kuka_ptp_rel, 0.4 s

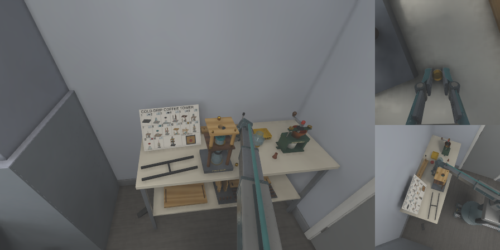R joints 22 78 198 199 25 -80 -97, 860 -221 20, 14 39 -91, 94 -34 0, 19. Torso joints 701. Camera 40 160 921, 76 -9 -64, -11 -99 0

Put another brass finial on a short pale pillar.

PTP_REL {A1 0.11, A2 1.35, A3 -3.9, A4 -3.9, A5 -0.06, A6 -0.85, A7 1.37}
GRIP(9.0)
